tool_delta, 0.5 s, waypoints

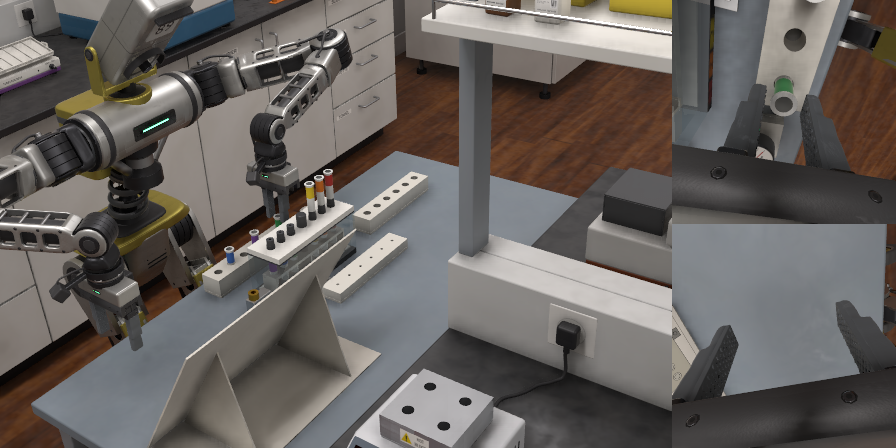R -452 950 1265, 0 100 0, -79 0 61, 80. L -198 984 1724, 0 100 0, -80 0 61, 29. Base. Camera 1071, -3 51 86, 100 7 0

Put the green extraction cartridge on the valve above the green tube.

R500500500500500499500 L501499513500500499500 B501500500
